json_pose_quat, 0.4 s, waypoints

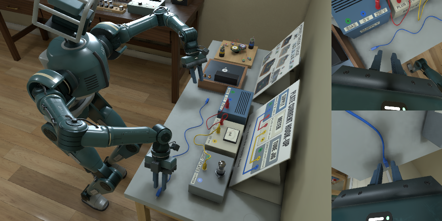R 543 -296 31, 14 -43 -89, 98 -6 18, 23. L 512 229 148, 35 -28 -89, -64 -77 -1, 26. Base. Camera 797 -803 964, -29 66 -69, 92 39 -2
{"right": {"position": [0.543, -0.296, 0.031], "rotation": [0.211, 0.721, 0.654, -0.095], "gripper": 0.023}, "left": {"position": [0.512, 0.229, 0.148], "rotation": [0.074, 0.915, -0.331, 0.218], "gripper": 0.026}, "base": [0.000, 0.000, 0.000]}

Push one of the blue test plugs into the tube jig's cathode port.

{"right": {"position": [0.542, -0.303, 0.025], "rotation": [0.214, 0.714, 0.661, -0.089]}, "left": {"rotation": [0.075, 0.915, -0.331, 0.217]}}
